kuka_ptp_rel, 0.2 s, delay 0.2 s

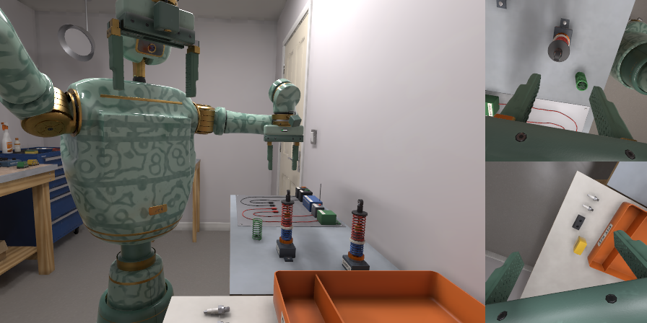R joints 134 32 -102 87 -102 127 -164, 451 -169 1304, 0 0 -100, 11 99 0, 110. L joints 86 56 -65 118 145 -138 -115, 407 262 1128, 1 1 -100, -74 -67 -2, 60. Torso joints 387. Base. Camera 856 -404 1242, -67 73 -13, 73 68 3

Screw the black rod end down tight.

R: PTP_REL {A1 0.07, A2 0.05, A3 0.07, A4 0.18, A5 0.02, A6 0.03, A7 0.14}
L: PTP_REL {A1 0.66, A2 0.63, A3 0.04, A4 0.82, A5 0.69, A6 0.19, A7 0.85}
L: GRIP(60.4)
